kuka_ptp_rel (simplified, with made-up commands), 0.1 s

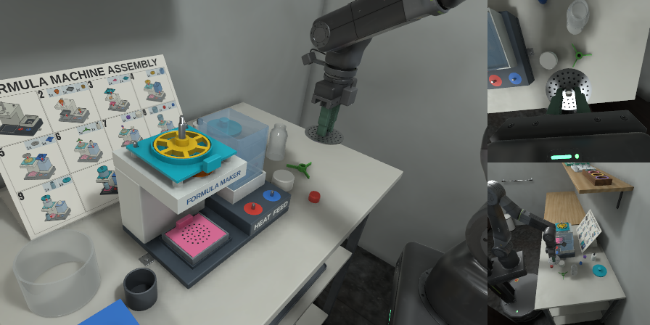R joints 23 24 97 -1 59 -7, 415 -221 169, 0 -1 -100, -26 -97 1, 23. Torso joints 425. Base. Camera 286 524 516, 34 -77 -54, -88 -46 9

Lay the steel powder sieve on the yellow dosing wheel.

PTP_REL {A1 -2.76, A2 -0.91, A3 -1.03, A4 -0.02, A5 1.95, A6 2.76}
GRIP(11.6)
